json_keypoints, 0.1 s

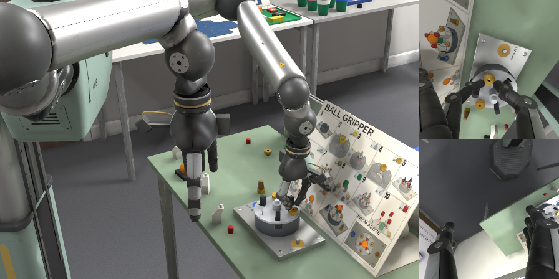R 360 -303 396, 0 0 -100, 0 100 0, 126, tips 0 -75 145, 23 74 147, 0 74 147, -23 74 147. L 563 81 99, -4 3 -100, -76 -65 1, 14, tips 0 16 145, 23 -103 129, 0 -15 147, -23 -103 129. Base. Camera 441 -1092 897, -6 88 -46, 100 5 -4
{"right": {"points": [360.4, -303.1, 516.0, 360.3, -376.0, 396.0, 360.3, -229.9, 396.1], "thumb": [0.0, -75.3, 145.1], "index": [23.0, 73.7, 146.7], "middle": [0.0, 73.7, 146.7], "ring": [-23.0, 73.7, 146.7]}, "left": {"points": [567.3, 77.6, 218.9, 549.7, 69.7, 99.2, 575.5, 92.0, 98.8], "thumb": [0.0, 16.4, 144.9], "index": [23.0, -103.1, 128.7], "middle": [0.0, -15.4, 147.2], "ring": [-23.0, -102.7, 129.2]}, "base": [0.0, 0.0, 0.000]}

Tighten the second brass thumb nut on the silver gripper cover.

{"right": {"points": [361.4, -303.5, 515.1, 361.1, -376.3, 395.0, 361.1, -230.2, 395.2], "index": [23.0, 73.6, 146.8]}, "left": {"points": [568.6, 77.2, 218.0, 556.1, 65.2, 98.1, 571.4, 94.4, 98.1], "thumb": [0.0, 15.7, 144.6], "index": [23.0, -103.1, 128.8], "middle": [0.0, -14.4, 146.9], "ring": [-23.0, -102.1, 129.4]}, "base": [0.0, 0.1, 0.000]}
